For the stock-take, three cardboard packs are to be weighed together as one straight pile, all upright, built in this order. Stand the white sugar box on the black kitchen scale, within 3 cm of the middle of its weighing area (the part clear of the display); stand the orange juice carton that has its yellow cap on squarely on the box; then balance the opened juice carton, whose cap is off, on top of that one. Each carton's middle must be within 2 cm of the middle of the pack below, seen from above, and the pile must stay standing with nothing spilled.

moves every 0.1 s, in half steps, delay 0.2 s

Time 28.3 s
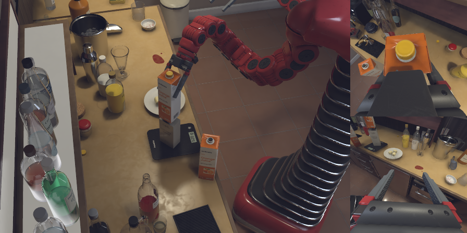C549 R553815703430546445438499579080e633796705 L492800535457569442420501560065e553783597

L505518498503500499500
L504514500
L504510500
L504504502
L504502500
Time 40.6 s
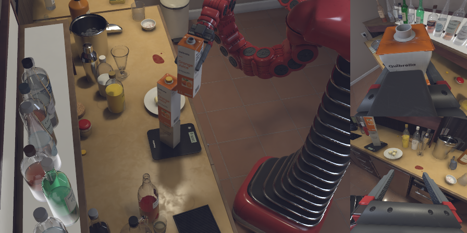C549 R553815703430546445438499579080e633796705 L505742521454541421414500551066e547757596

L430486562497518501500
L440504550499514502500
L457514536500510500500
L474516523
L490510513
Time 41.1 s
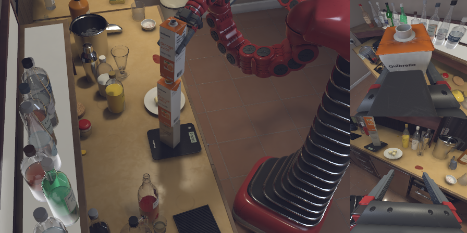C549 R553815703430546445438499579080e633796705 L492740532446540426419500559066e545756597

hold
L504496502
hold
hold
L504502500501500498500
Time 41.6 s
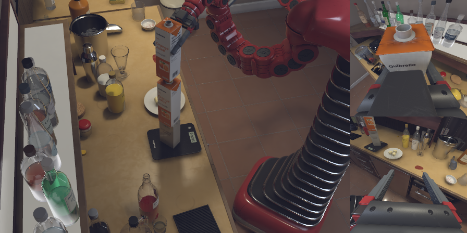C549 R553815703430546445438499579080e633796704 L490743533445541427420500560066e545758598

L504510500
L506518501502502496500
L506518501503502497500
L506514501
L504510500
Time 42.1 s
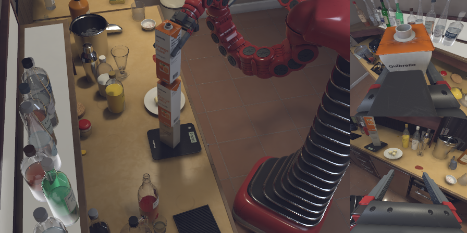C549 R553815703430546445438499579080e634796705 L490746533445542428420501561066e546760598

L504506500
L504502500
hold
L504496500
L504496500
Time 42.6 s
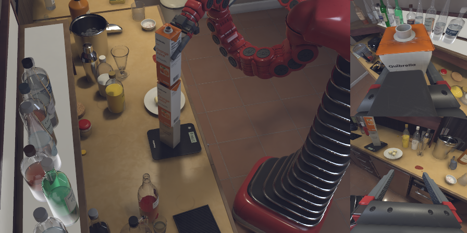C549 R553815703430546445438499579080e633796705 L491748533445543428420500561066e546761599

hold
hold
L503500499500500500515
hold
hold
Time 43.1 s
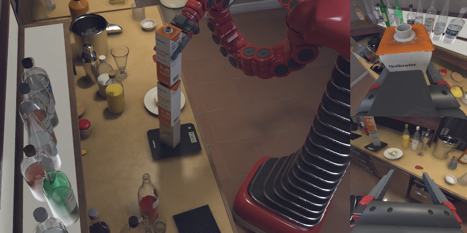C549 R553815703430546445438499579080e633796705 L491748533445543428420500561066e546761599

hold
hold
hold
L507498503
L516498514
